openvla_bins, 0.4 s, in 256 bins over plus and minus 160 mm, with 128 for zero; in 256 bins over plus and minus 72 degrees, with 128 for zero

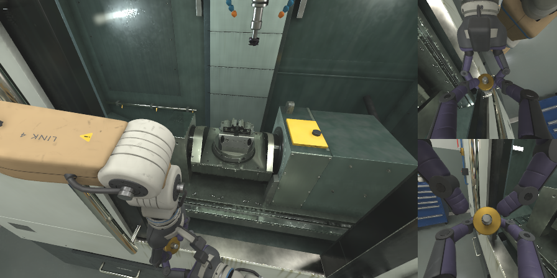R -107 277 482, -84 -19 50, 52 -55 65, 28, tips 0 -23 146, 0 22 146. L -81 249 427, 0 76 65, -52 55 -65, 28, tips 0 23 146, 0 -22 147. Base. Head -15 40. Camera 1627, 0 -77 -64

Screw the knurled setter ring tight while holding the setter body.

128 128 128 128 128 128 26 128 128 128 128 128 128 128 133 136 128 128 128 57 128 128 128 128 128 128 128 128 128 128 128
